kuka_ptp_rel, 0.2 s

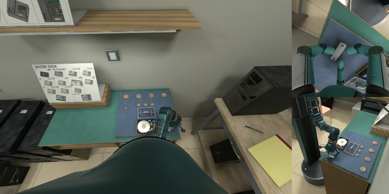R joints 13 6 98 -37 -87 -116, 417 -144 886, 0 0 -100, -17 99 0, 33, tips 0 -24 136, 21 12 136, -21 12 136. Torso joints 788. Base. Head 7 54. Camera 103 9 1673, 58 7 -81, 12 -99 0

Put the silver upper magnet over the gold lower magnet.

GRIP(26.6)
SET_thumb({thumb_x 0.0, thumb_y 5.9, thumb_z 0.0})
SET_index({index_x -4.0, index_y -1.9, index_z 0.1})
SET_middle({middle_x 4.4, middle_y -1.6, middle_z 0.1})
